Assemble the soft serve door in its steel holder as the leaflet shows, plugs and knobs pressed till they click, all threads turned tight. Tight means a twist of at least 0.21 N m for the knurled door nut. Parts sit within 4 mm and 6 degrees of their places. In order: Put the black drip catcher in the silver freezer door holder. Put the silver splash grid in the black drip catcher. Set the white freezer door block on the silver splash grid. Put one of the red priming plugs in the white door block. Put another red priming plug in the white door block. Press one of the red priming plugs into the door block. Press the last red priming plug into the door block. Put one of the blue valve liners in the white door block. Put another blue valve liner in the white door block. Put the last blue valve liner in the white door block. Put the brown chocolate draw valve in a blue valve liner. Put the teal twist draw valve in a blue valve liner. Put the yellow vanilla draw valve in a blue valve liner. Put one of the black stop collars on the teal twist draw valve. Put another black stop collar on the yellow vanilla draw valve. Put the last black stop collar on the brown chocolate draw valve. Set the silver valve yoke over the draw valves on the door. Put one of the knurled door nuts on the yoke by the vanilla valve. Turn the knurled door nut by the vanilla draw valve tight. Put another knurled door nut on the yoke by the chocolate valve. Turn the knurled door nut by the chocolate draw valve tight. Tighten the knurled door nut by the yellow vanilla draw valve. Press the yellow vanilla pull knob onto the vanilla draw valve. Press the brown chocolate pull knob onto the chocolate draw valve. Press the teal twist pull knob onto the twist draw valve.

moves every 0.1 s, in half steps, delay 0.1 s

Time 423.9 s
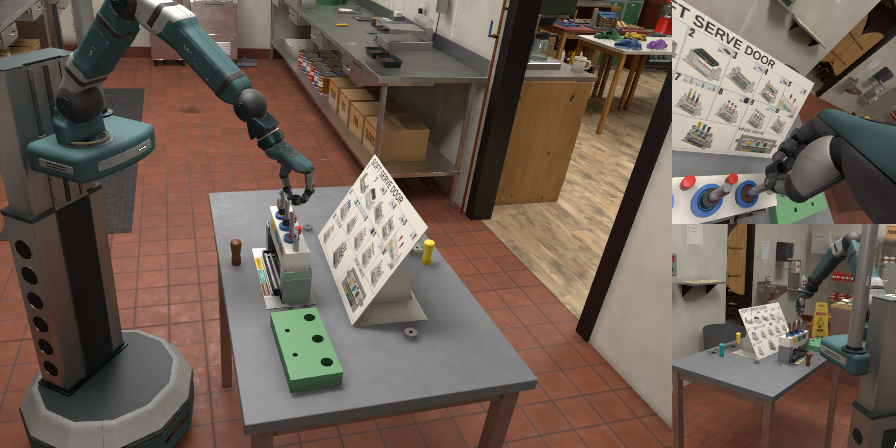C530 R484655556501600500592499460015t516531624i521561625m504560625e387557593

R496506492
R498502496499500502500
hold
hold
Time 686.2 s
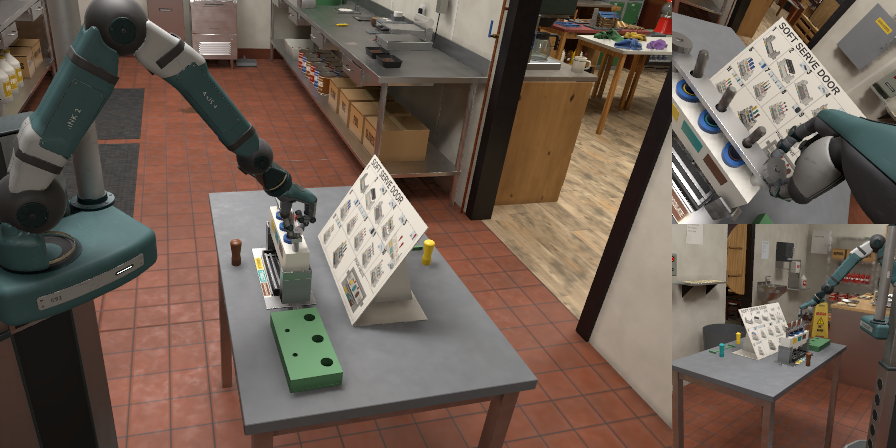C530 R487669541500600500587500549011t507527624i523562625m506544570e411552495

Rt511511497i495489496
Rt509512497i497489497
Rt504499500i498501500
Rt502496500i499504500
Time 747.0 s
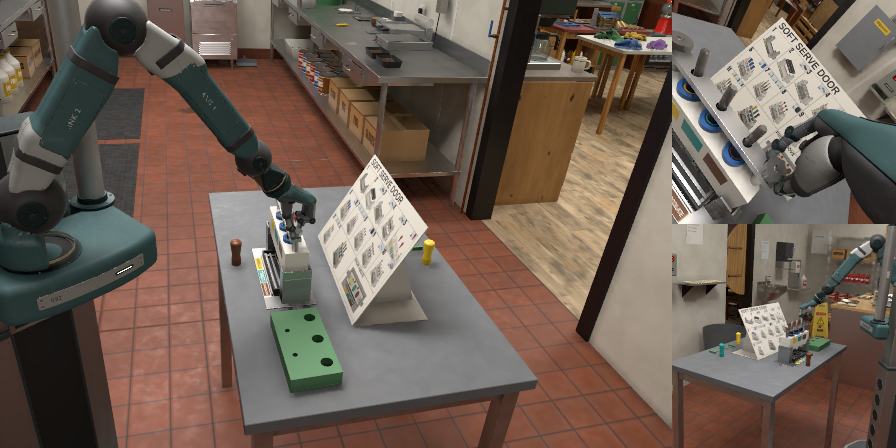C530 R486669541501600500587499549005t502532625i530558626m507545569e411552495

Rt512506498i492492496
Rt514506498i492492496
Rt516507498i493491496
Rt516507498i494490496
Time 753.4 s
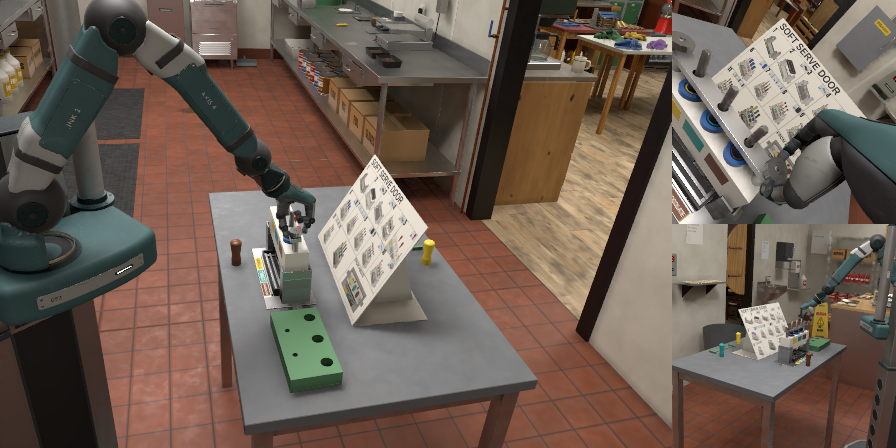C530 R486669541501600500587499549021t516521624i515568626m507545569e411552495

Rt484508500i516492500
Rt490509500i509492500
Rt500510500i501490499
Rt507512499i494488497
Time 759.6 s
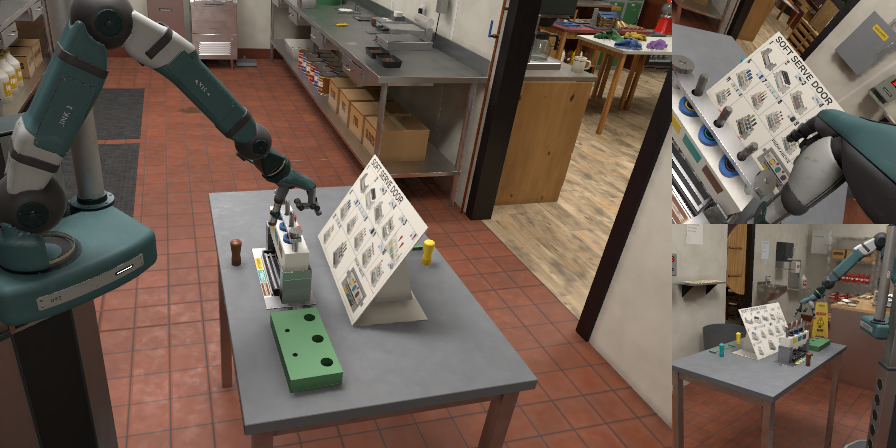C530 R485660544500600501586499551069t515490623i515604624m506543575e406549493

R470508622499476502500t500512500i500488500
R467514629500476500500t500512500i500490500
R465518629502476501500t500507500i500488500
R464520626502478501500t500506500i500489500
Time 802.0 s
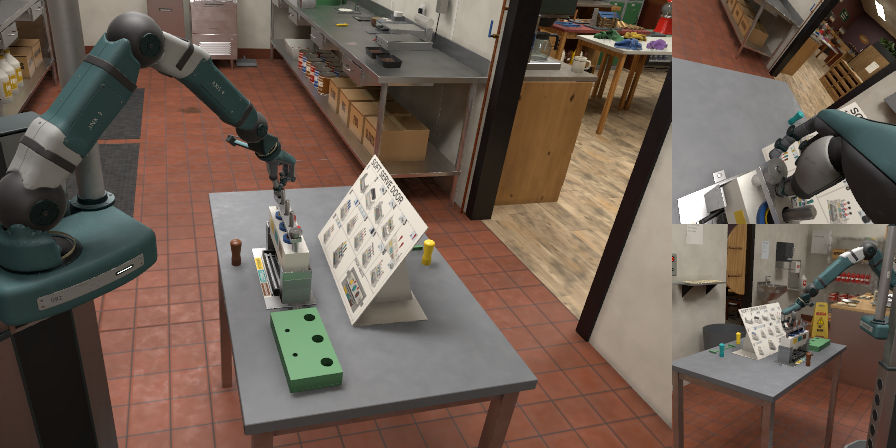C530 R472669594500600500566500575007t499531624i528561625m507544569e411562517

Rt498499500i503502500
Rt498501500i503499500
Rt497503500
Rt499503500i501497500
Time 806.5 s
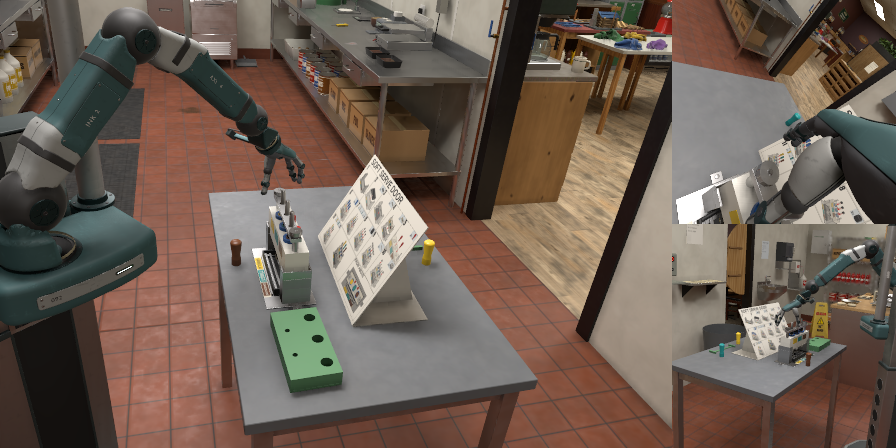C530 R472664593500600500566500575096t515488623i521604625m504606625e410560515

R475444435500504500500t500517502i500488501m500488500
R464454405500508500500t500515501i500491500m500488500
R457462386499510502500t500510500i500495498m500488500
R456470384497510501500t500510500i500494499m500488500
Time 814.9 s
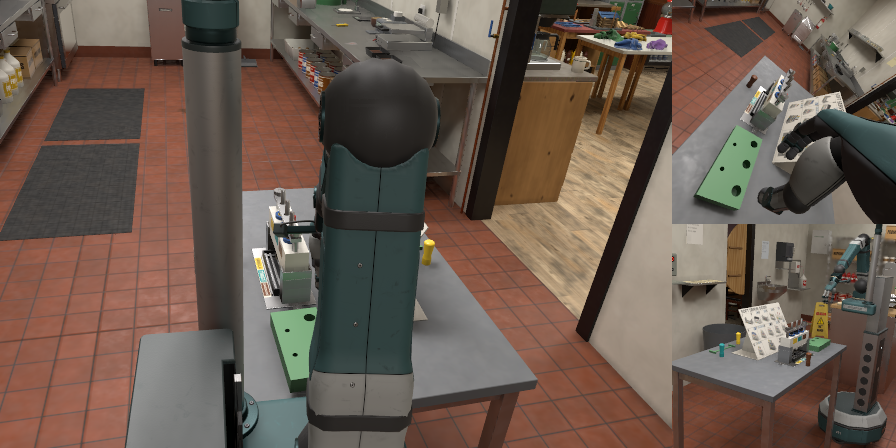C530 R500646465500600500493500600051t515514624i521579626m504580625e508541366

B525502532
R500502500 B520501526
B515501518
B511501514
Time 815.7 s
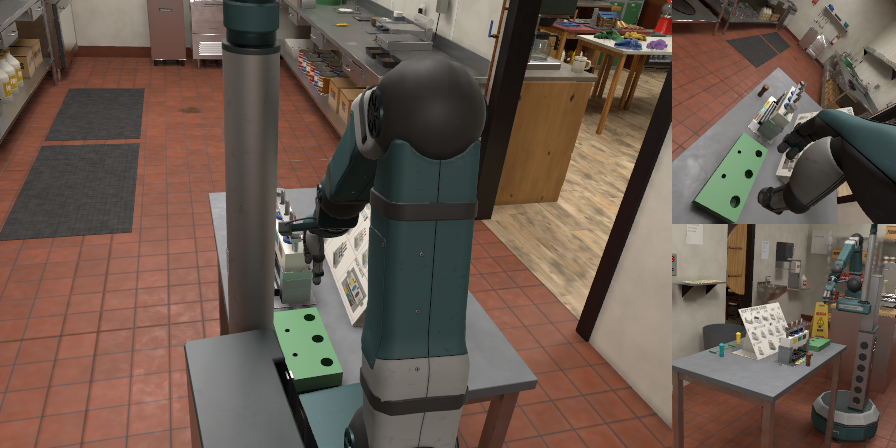C530 R498647468500600500482500598051t515514624i521579626m504580625e519541372

hold
hold
hold
hold
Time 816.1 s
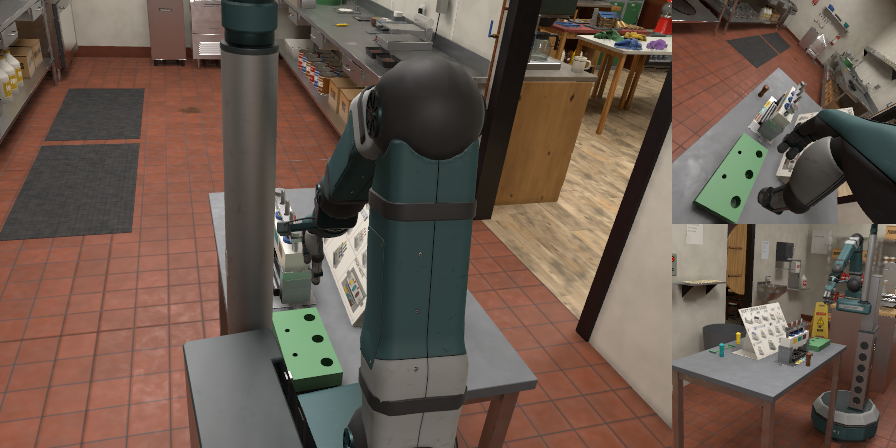C530 R497647468500600500482500598051t515514624i521579626m504580625e519541372

hold
hold
B501500500
B504500500
B510500499
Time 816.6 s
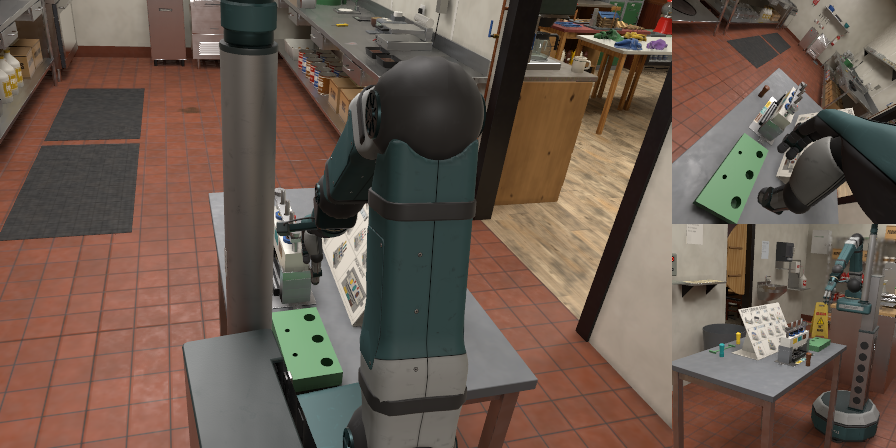C530 R497647468500600500481500598051t515514624i521579626m504580625e519541372

B517500497
B525500494
B532499491
B538499490
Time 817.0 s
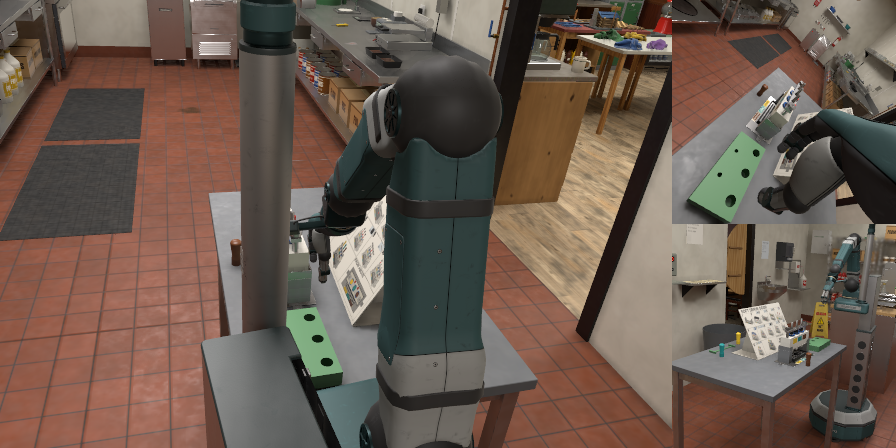C530 R502647470500600500480500598051t515514624i521579626m504580625e525541374

B544499491
B549499492
B555498491
B560498492
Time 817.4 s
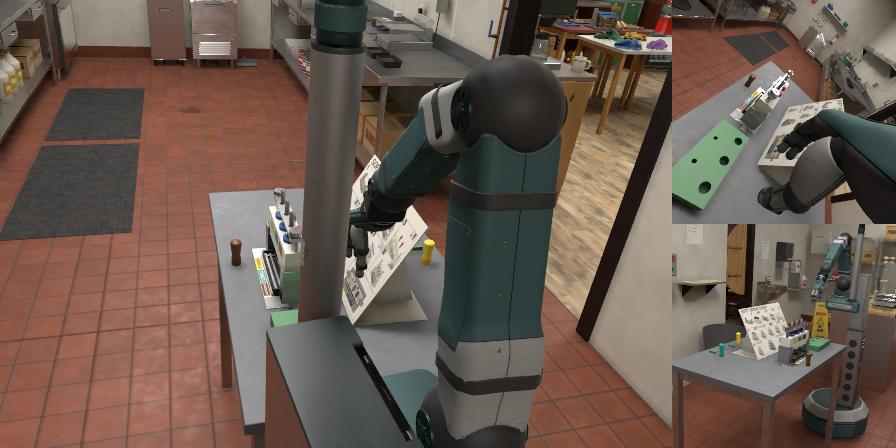C530 R520647477500600500481500598051t515514624i521579626m504580625e542541380

B564498495
B567498496
B570498496
B572498498
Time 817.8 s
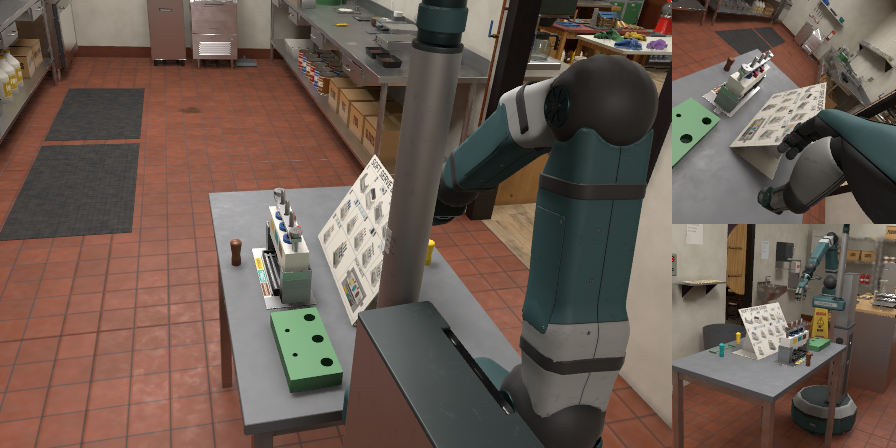C530 R547647486500600500483500599051t515514624i521579626m504580625e568541389

B573499499
B574499500
B575499499
B574499498
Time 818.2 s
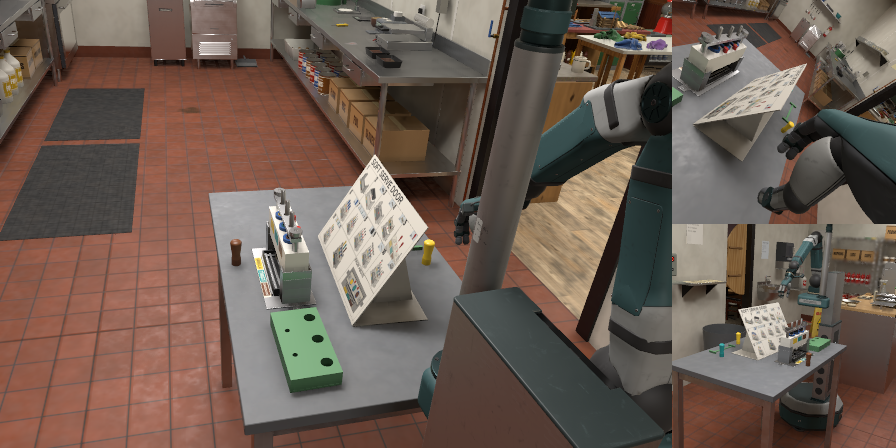C530 R578647496500600500484500599051t515514624i521579626m504580625e598541398

B573499499
B571499499
B568499499
B564499499
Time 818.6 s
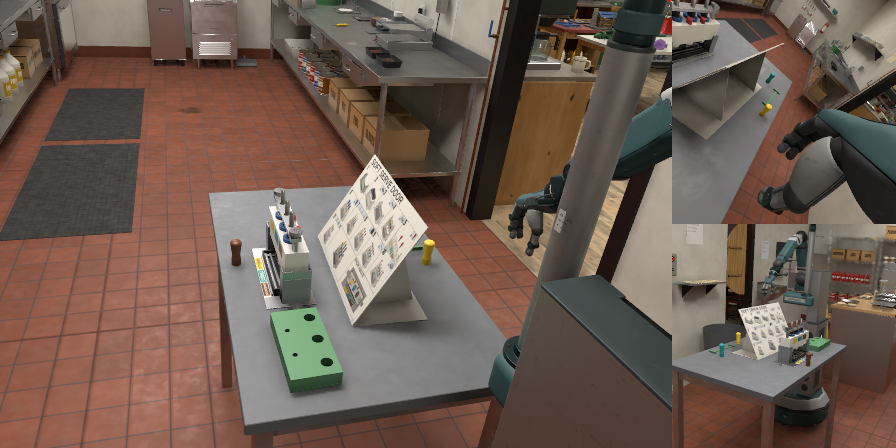C530 R609647505500600500485500599051t515514624i521579626m504580625e627541408

B560499500
B556499500
B551500500
B546500500
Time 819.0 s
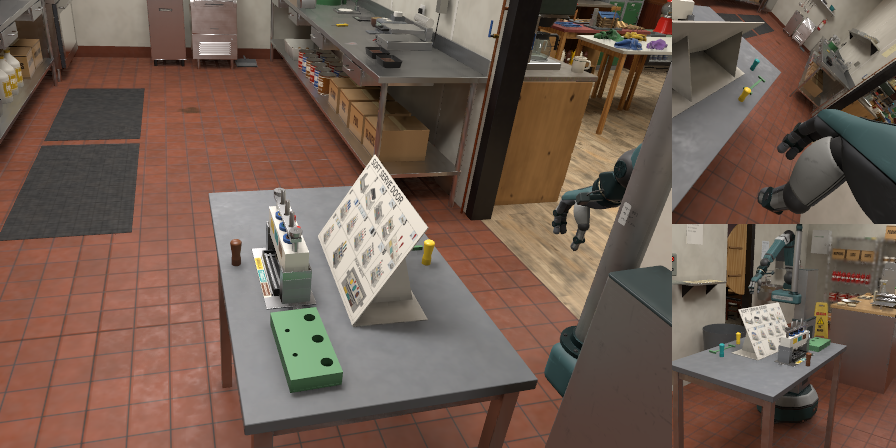C530 R634647513500600500486500599051t515514624i521579626m504580625e652541416

B540500499
B533500499
B526500500
B520500499
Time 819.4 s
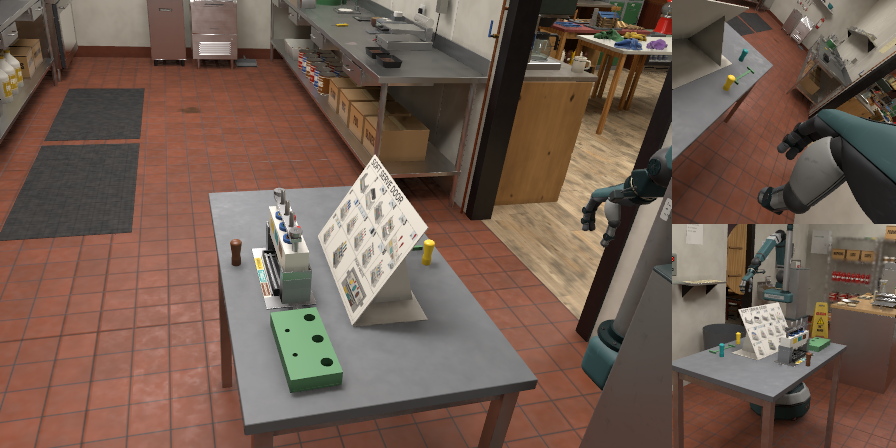C530 R651647518500600500486500599051t515514624i521579626m504580625e669541421

B513500499
hold
B503500503
B507500511
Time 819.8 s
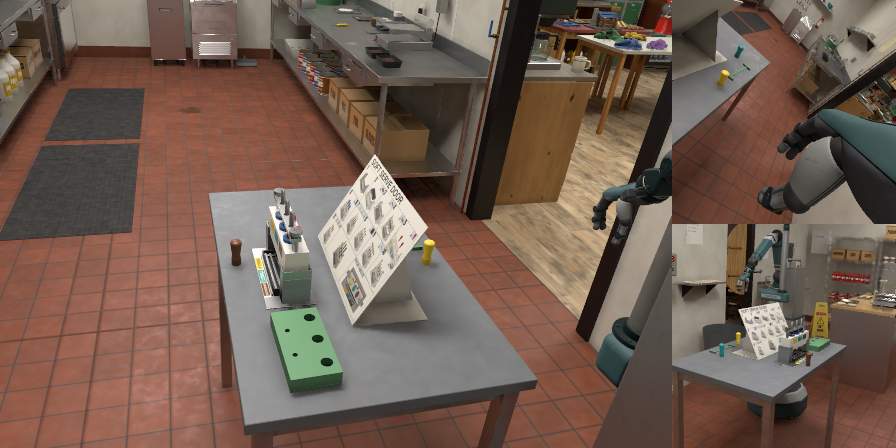C530 R657647520500600500485500599051t515514624i521579626m504580625e675541422

B513500523
R504502501 B518500534
B523501545
B528501554
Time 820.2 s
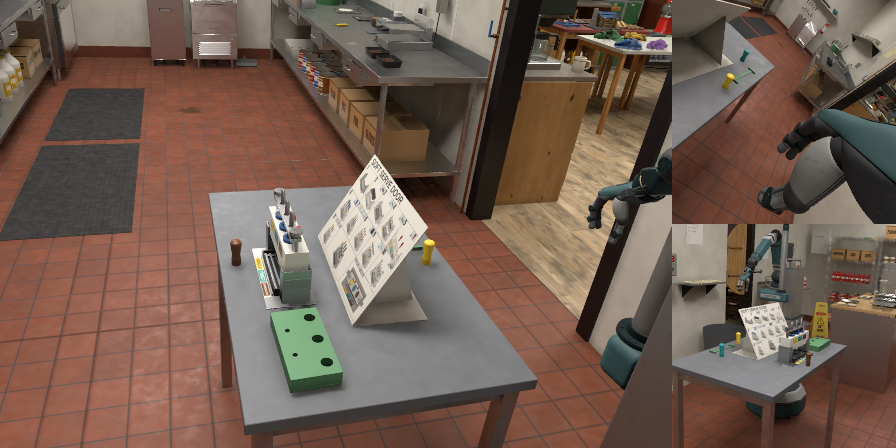C530 R654647521500600500480500598051t515514624i521579626m504580625e678541425

R500502500 B532502562
B536502569
B539503574
R498502500 B541503579
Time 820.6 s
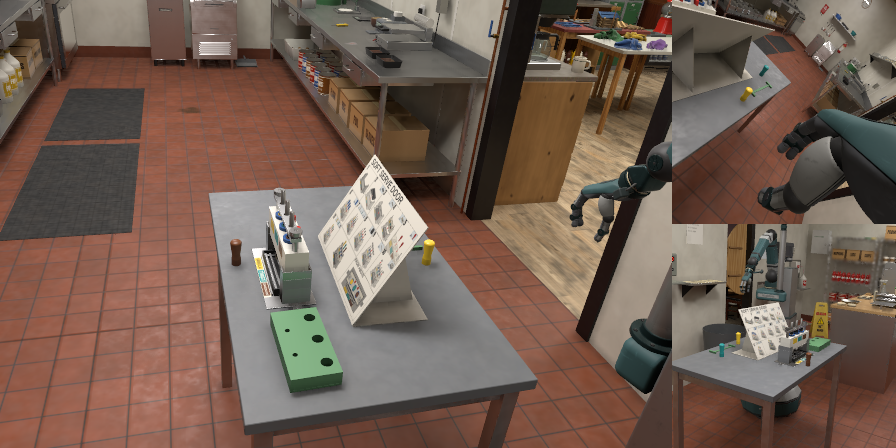C530 R646647522500600500463500593051t515514624i521579626m504580625e686541432

B543503582
B544503583
B544504584
B543504583
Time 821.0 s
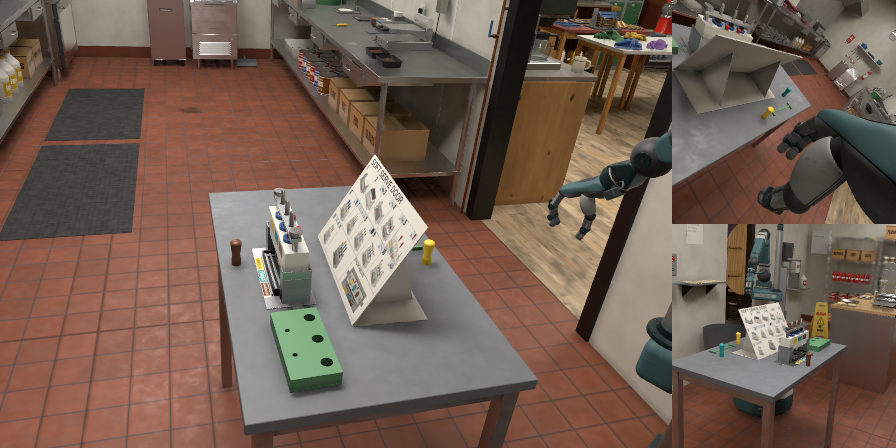C530 R634647522500600500443500582051t515514624i521579626m504580625e694541443

B542504579
B540503574
B538503569
B534503563
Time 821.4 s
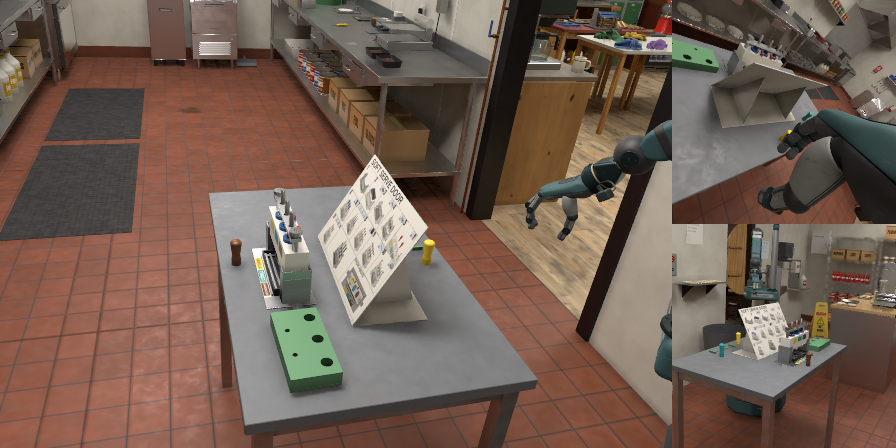C530 R622647519500600500425500566051t515514624i521579626m504580625e699541456

B530502556
B525502545
B521501537
R500502500 B516501528
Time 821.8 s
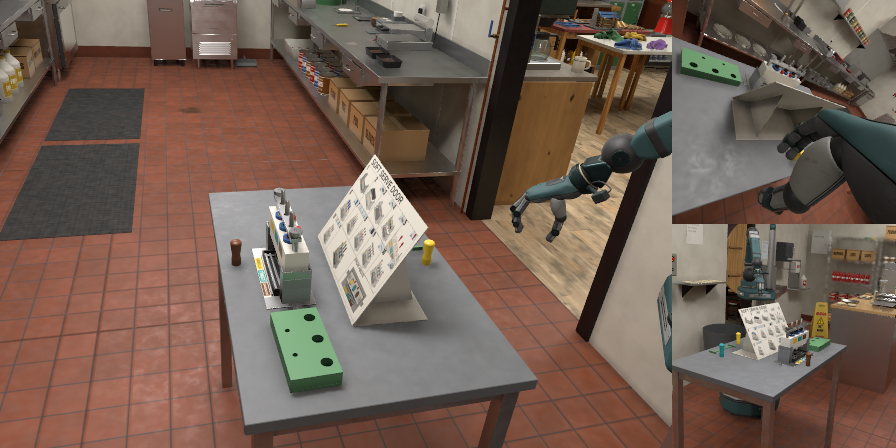C530 R615647515500600500415500552051t515514624i521579626m504580625e701541467

R500502500 B510501518
B504501508
R501502499
hold
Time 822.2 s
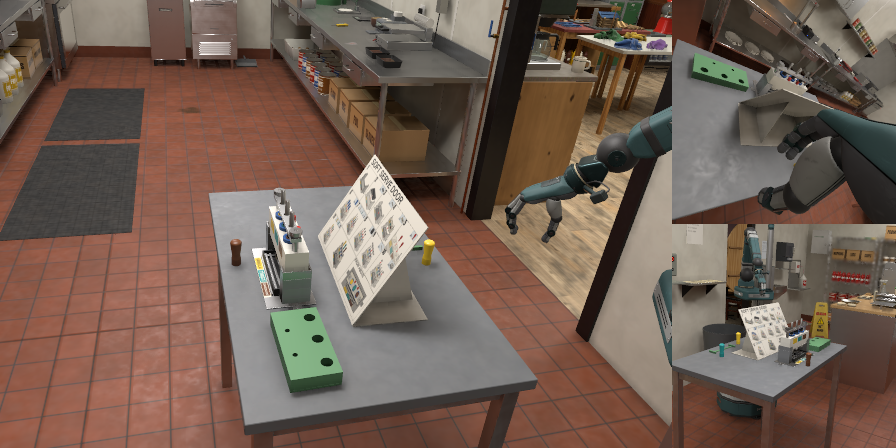C530 R612647514500600500412500547051t515514624i521579626m504580625e702541471

hold
hold
R495510514500502500500 B500500500
R486520533500506500500
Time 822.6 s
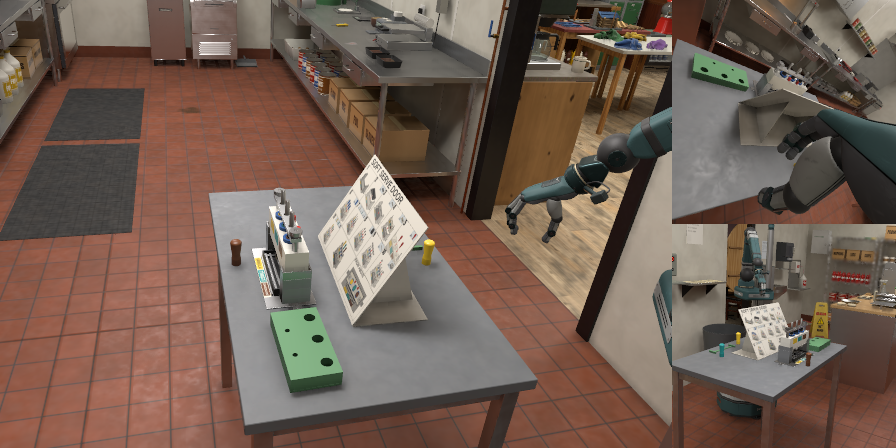C530 R613647514500600500412500547051t515514624i521579626m504580625e702541471

R473534562500510500500
R464546586500512500500
R458554601500514500500
R457558608501514501500
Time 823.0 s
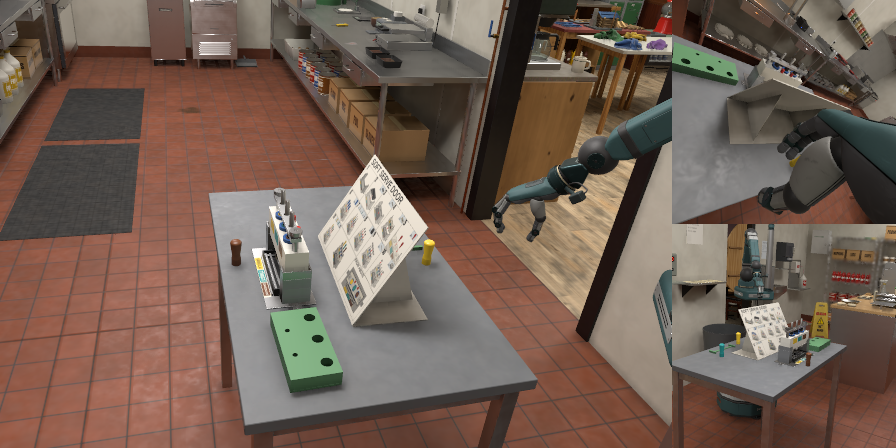C530 R607653526500600500415500553051t515514624i521579626m504580625e692545478

R457558611501512501500
R457558611501510501500
R457558611501510501500
R457556611501510501500
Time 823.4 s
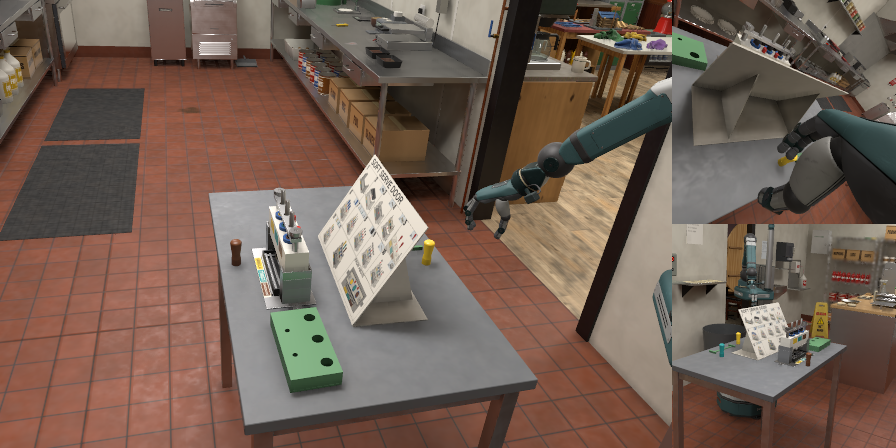C530 R597665548501600499420501560051t515514624i521579626m504580625e677557493

R457556608501510501500
R457556608503508503500
R457558608503508503500
R459558606501508501500
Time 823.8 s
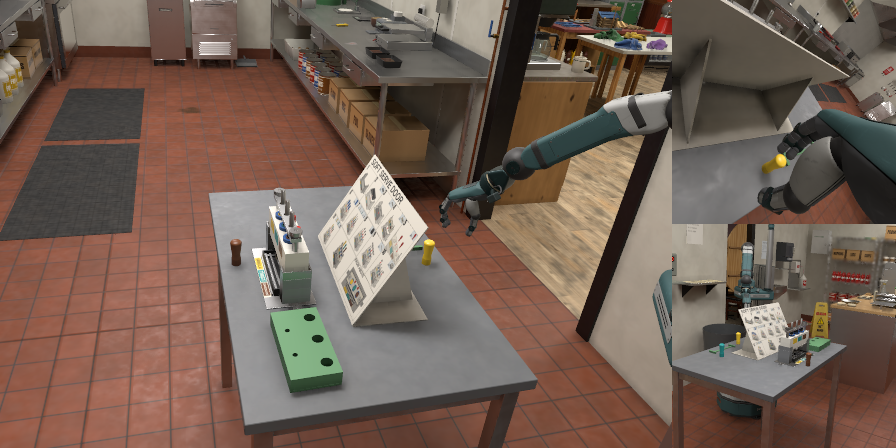C530 R587676570501600499424501566051t515514624i521579626m504580625e666574507

R465556590501506501500
R472550572
R482540546503502503500
R492528523
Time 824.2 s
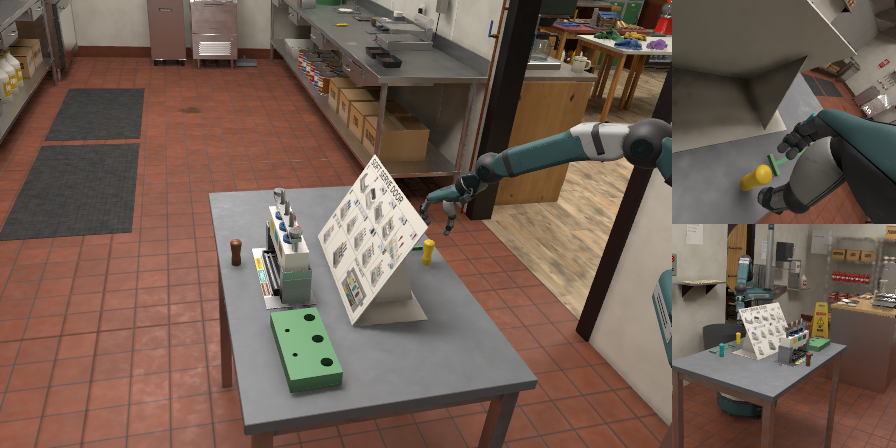C530 R579688589501600499427501569051t515514624i521579626m504580625e659597517

R497516509
R500506503
hold
hold
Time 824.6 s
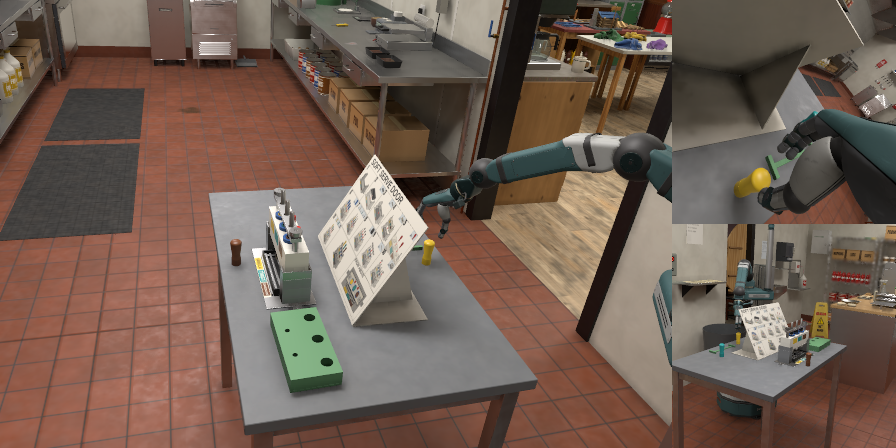C530 R577691592500600500428500569051t515514624i521579626m504580625e659602519

hold
R500500500500500500500
R500508500
R503524500
R503542500t500505500i500494500m500495500
R503556500
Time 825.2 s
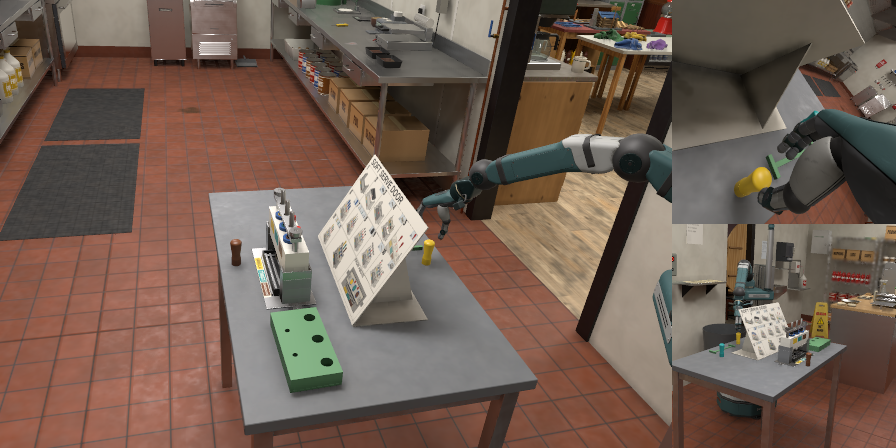C530 R578693592500600500428500569051t515514624i521579626m504580625e658603519

R501560499t500505500m500495500
R501556499t500500501m499500500
R500544500t500504500i500496499m500499500
R500532500t500503500i500499500m500497500
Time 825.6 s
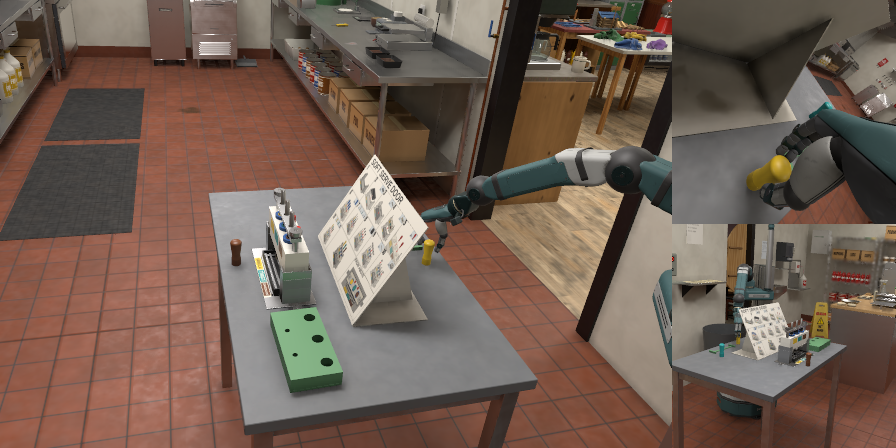C530 R578705592500600500428500569041t515519624i521573626m504575625e657611520

R500520500t500504499i500497500m500498500
Rt500501500i500501500m500498500
hold
Rt500504500i500495500m500495500
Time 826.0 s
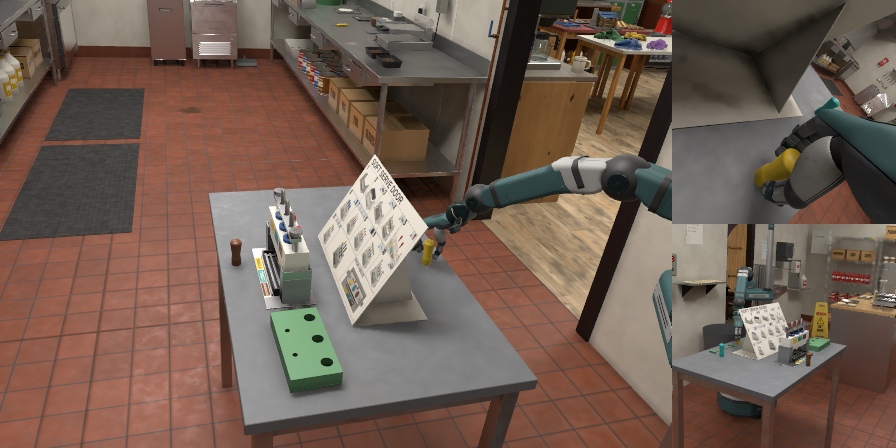C530 R578709592500600500428500569035t515522624i521570625m504573625e657615521

Ri500496500
Rt500505500i500495500m500495500
Rt500504500i500495500m500495500
Rt500504500m500495500
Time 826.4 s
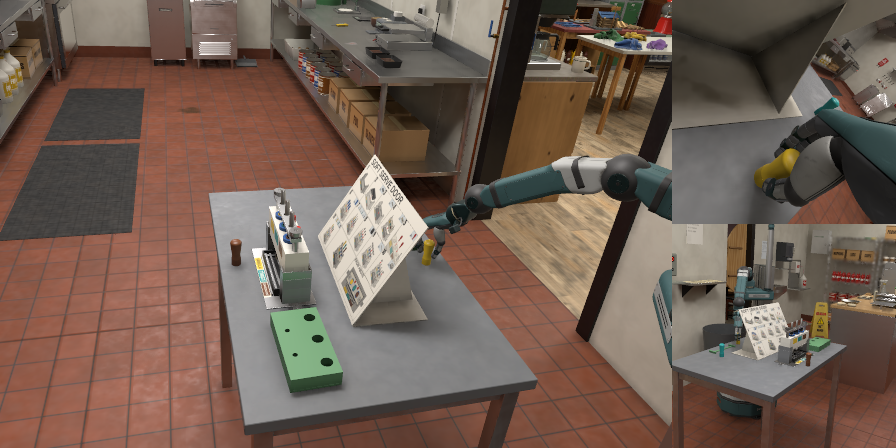C530 R578709592500600500428500569027t515526624i521567625m504568625e657615521

Rt500504500i500495500m500495500
Rt500501500i500499500m500495500
Rt500499500m500495500
Rm500495500
